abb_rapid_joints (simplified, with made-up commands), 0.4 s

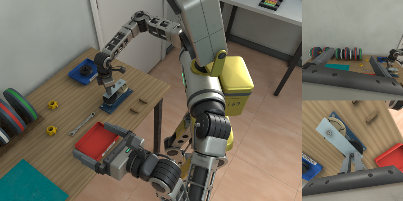R joints 81 48 -94 102 -98 81 -148, 440 -208 108, 0 0 -100, -40 92 0, 12. L joints 23 50 38 131 -91 75 -12, 393 307 500, 84 -53 -7, -53 -81 -24, 110. Torso joints 447. Base. Camera 257 646 1069, -2 -63 -77, -100 4 0
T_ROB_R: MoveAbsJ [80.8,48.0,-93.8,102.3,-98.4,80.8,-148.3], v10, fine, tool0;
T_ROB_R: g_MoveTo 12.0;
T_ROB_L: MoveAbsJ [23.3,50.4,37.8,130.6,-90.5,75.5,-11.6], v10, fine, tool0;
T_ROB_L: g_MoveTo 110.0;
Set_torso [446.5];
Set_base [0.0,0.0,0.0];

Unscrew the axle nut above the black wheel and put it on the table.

T_ROB_R: MoveAbsJ [80.7,48.0,-93.6,102.3,-98.5,80.9,-146.4], v10, fine, tool0;
T_ROB_R: g_MoveTo 27.0;
Set_base [-0.1,0.0,0.0];
